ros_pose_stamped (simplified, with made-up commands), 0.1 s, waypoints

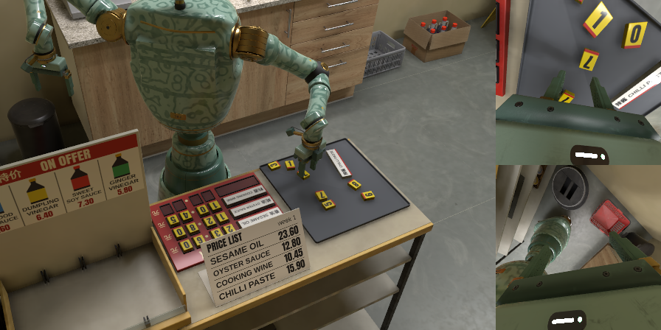R 273 -388 1100, 0 0 -100, 0 -100 0, 110. L 197 488 863, 0 0 -100, -81 59 -1, 48. Base. Camera 1574 554 2140, -72 -15 -68, -22 97 3
right_pose: {position: {x: 0.2728, y: -0.3880, z: 1.1000}, orientation: {x: -1.000, y: 0.000, z: 0.000, w: 0.001}}
right_gripper: {position: 0.1100}
left_pose: {position: {x: 0.1968, y: 0.4881, z: 0.8631}, orientation: {x: -0.453, y: 0.892, z: -0.003, w: 0.000}}
left_gripper: {position: 0.0478}
base: {forward: 0.0000, left: 0.0000, turn_left: 0.000}

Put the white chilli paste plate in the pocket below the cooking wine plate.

right_pose: {position: {x: 0.2728, y: -0.3885, z: 1.0998}, orientation: {x: -1.000, y: 0.000, z: 0.001, w: 0.000}}
left_pose: {position: {x: 0.1170, y: 0.5749, z: 0.8586}, orientation: {x: -0.311, y: 0.950, z: 0.002, w: -0.002}}
left_gripper: {position: 0.0470}
base: {forward: -0.0002, left: 0.0000, turn_left: 0.000}
